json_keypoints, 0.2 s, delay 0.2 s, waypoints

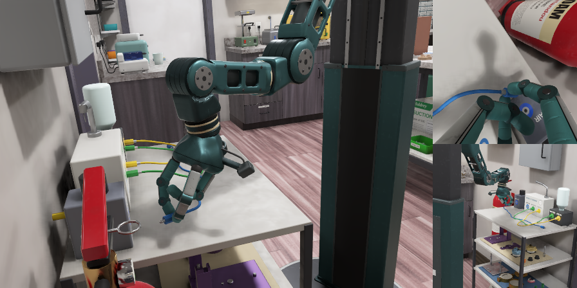R 591 -13 33, 49 -7 -87, 86 -13 50, 21, tips 0 28 104, 12 7 148, -12 7 148. Base. Camera 897 447 350, -63 -70 -33, -73 68 -7
{"arm": {"points": [532.0, -4.5, 137.2, 573.7, -10.5, 23.0, 608.9, -15.9, 43.5], "thumb": [0.0, 28.5, 104.3], "index": [12.0, 6.9, 148.3], "middle": [-12.3, 7.1, 148.3]}, "base": [0.0, 0.0, 0.000]}

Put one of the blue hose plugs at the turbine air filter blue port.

{"arm": {"points": [549.7, 9.0, 135.3, 592.4, -13.1, 24.5, 613.2, -24.0, 38.0], "index": [-2.2, -1.6, 139.0], "middle": [1.9, -1.5, 139.0]}}
